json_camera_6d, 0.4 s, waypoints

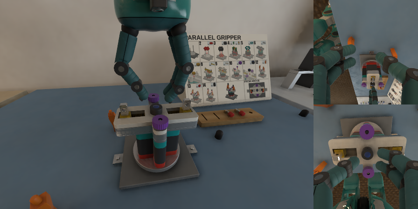R -4 -23 192, 0 86 51, 99 -8 14, 27, tips 0 -19 146, 12 26 148, -12 24 149. L -287 -29 100, 30 79 53, -9 -53 84, 31, tips 0 24 145, 12 -24 146, -12 -24 146. Base. Head -9 30. Camera 248, 0 -86 -51
{"right": {"position": [-0.004, -0.023, 0.192], "rotation": [-0.156, -0.503, 0.850, 0.988, -0.077, 0.136], "gripper": 0.027, "thumb": [0.000, -0.019, 0.146], "index": [0.012, 0.026, 0.148], "middle": [-0.012, 0.024, 0.149]}, "left": {"position": [-0.287, -0.029, 0.100], "rotation": [-0.948, 0.304, 0.088, -0.092, -0.531, 0.843], "gripper": 0.031, "thumb": [0.000, 0.024, 0.145], "index": [0.012, -0.024, 0.146], "middle": [-0.012, -0.024, 0.146]}, "base": [0.000, 0.000, 0.000], "head": [-0.162, 0.532]}

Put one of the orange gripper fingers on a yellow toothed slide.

{"right": {"position": [-0.004, -0.040, 0.182], "rotation": [-0.156, -0.503, 0.850, 0.988, -0.076, 0.136], "gripper": 0.020, "thumb": [0.000, -0.019, 0.146], "index": [0.012, 0.018, 0.147], "middle": [-0.012, 0.019, 0.147]}, "left": {"position": [-0.287, -0.029, 0.100], "rotation": [-0.948, 0.304, 0.088, -0.092, -0.530, 0.843], "gripper": 0.031, "thumb": [0.000, 0.024, 0.145], "index": [0.012, -0.023, 0.146], "middle": [-0.012, -0.023, 0.146]}, "base": [0.000, 0.000, 0.000], "head": [-0.160, 0.532]}
